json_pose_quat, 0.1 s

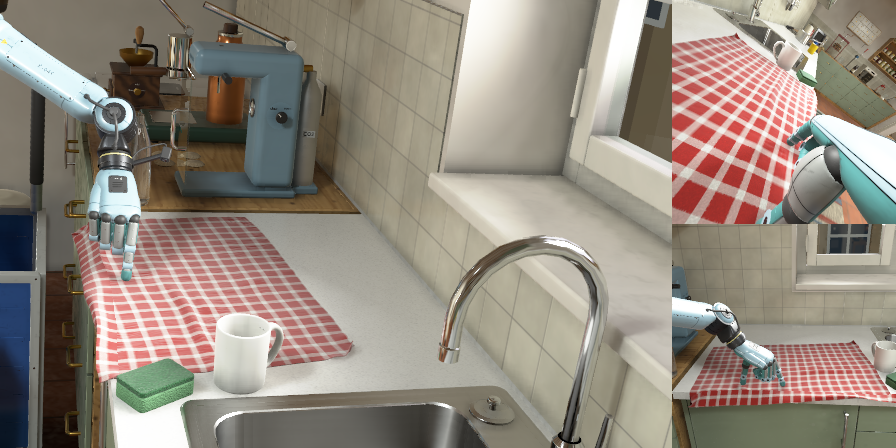R 604 428 15, 0 0 -100, 100 -3 0, 80, tips 19 -9 147, 18 125 147, 8 52 88, -12 48 79, -25 47 71. Camera 2249 284 711, -89 30 -34, 28 95 11
{"arm": {"position": [0.604, 0.428, 0.015], "rotation": [0.003, -0.717, -0.697, 0.000], "gripper": 0.080, "thumb": [0.019, -0.009, 0.147], "index": [0.018, 0.125, 0.147], "middle": [0.008, 0.052, 0.088], "ring": [-0.012, 0.048, 0.079], "little": [-0.025, 0.047, 0.071]}}

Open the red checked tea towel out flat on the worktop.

{"arm": {"position": [0.602, 0.418, 0.014], "rotation": [-0.001, -0.713, -0.701, 0.001], "gripper": 0.079, "thumb": [0.018, -0.009, 0.147], "middle": [0.008, 0.051, 0.088]}}
